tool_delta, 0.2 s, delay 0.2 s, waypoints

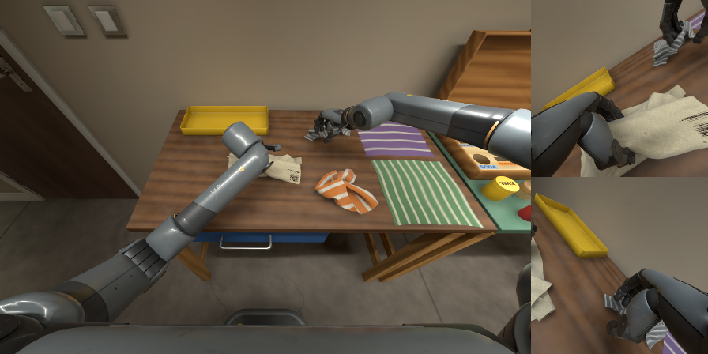R 208 484 573, -5 98 17, -34 -18 92, 36, tips 17 20 124, 26 73 125, 6 73 124, -15 73 121. L -21 527 483, 12 99 0, 0 0 -100, 55, tips 17 -10 124, 27 -82 126, 6 -81 126, -16 -81 122. Base. Head 0 52. Camera 1416, 0 79 62, 100 0 0

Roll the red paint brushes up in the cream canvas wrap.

R500500500500500500501t500500500i500499500m500500500r500500500 L500500503500497500512t500506499i501495499m500493499r499492499 B500500500 E501500
